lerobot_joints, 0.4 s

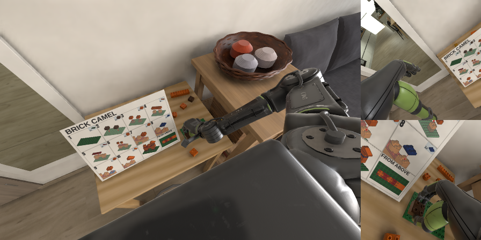R joints 59 57 -116 121 -2 -58 102, 353 -211 772, 2 2 -100, 100 6 2, 26, tips 15 26 124, 24 67 125, 7 67 125, -10 42 56, -22 42 51. L joints 59 116 -17 139 112 -77 38, 266 332 1215, 0 0 -100, -100 0 0, 96, tips 15 12 123, 21 -106 124, 4 -106 125, -13 -107 122, -28 -104 102. Torso joints 470. Base. Head -26 58. Camera 82 -30 1425, 48 -23 -85, -44 -90 0
{"right_j1.pos": 59.4, "right_j2.pos": 57.4, "right_j3.pos": -115.6, "right_j4.pos": 121.2, "right_j5.pos": -1.6, "right_j6.pos": -58.1, "right_j7.pos": 102.2, "right_grip.pos": 27, "right_thumb_x.pos": 14.6, "right_thumb_y.pos": 25.8, "right_thumb_z.pos": 124.1, "right_index_x.pos": 24.3, "right_index_y.pos": 66.5, "right_index_z.pos": 125.3, "right_middle_x.pos": 6.6, "right_middle_y.pos": 67.1, "right_middle_z.pos": 124.9, "right_ring_x.pos": -10.4, "right_ring_y.pos": 42.1, "right_ring_z.pos": 56.1, "right_little_x.pos": -21.9, "right_little_y.pos": 41.5, "right_little_z.pos": 50.7, "left_j1.pos": 59.5, "left_j2.pos": 115.6, "left_j3.pos": -16.8, "left_j4.pos": 138.6, "left_j5.pos": 111.6, "left_j6.pos": -77.4, "left_j7.pos": 37.5, "left_grip.pos": 100, "left_thumb_x.pos": 15.0, "left_thumb_y.pos": 12.0, "left_thumb_z.pos": 123.1, "left_index_x.pos": 21.1, "left_index_y.pos": -105.6, "left_index_z.pos": 124.2, "left_middle_x.pos": 4.0, "left_middle_y.pos": -106.2, "left_middle_z.pos": 125.3, "left_ring_x.pos": -12.6, "left_ring_y.pos": -106.9, "left_ring_z.pos": 121.5, "left_little_x.pos": -28.2, "left_little_y.pos": -104.4, "left_little_z.pos": 102.2, "t1.pos": 470.2, "forward.pos": 0.0, "left.pos": 0.0, "turn_left.pos": 0.0, "pan.pos": -25.9, "tilt.pos": 57.8}

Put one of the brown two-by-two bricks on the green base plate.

{"right_j1.pos": 57.7, "right_j2.pos": 55.7, "right_j3.pos": -113.6, "right_j4.pos": 110.4, "right_j5.pos": -0.9, "right_j6.pos": -50.1, "right_j7.pos": 102.7, "right_grip.pos": 12, "right_thumb_x.pos": 16.5, "right_thumb_y.pos": 48.9, "right_thumb_z.pos": 117.0, "right_index_x.pos": 22.6, "right_index_y.pos": 54.5, "right_index_z.pos": 122.0, "right_middle_x.pos": 5.9, "right_middle_y.pos": 56.2, "right_middle_z.pos": 120.9, "right_ring_x.pos": -10.2, "right_ring_y.pos": 42.0, "right_ring_z.pos": 56.3, "right_little_x.pos": -21.3, "right_little_y.pos": 41.1, "right_little_z.pos": 50.9, "left_j1.pos": 59.5, "left_j2.pos": 115.6, "left_j3.pos": -16.8, "left_j4.pos": 138.7, "left_j5.pos": 111.6, "left_j6.pos": -77.5, "left_j7.pos": 37.5, "left_grip.pos": 100, "left_thumb_x.pos": 15.0, "left_thumb_y.pos": 11.9, "left_thumb_z.pos": 123.1, "left_index_x.pos": 21.1, "left_index_y.pos": -105.6, "left_index_z.pos": 124.2, "left_middle_x.pos": 4.0, "left_middle_y.pos": -106.2, "left_middle_z.pos": 125.3, "left_ring_x.pos": -12.6, "left_ring_y.pos": -106.9, "left_ring_z.pos": 121.5, "left_little_x.pos": -28.2, "left_little_y.pos": -104.3, "left_little_z.pos": 102.2, "t1.pos": 470.1, "forward.pos": 0.0, "left.pos": 0.1, "turn_left.pos": 0.0, "pan.pos": -25.9, "tilt.pos": 57.8}
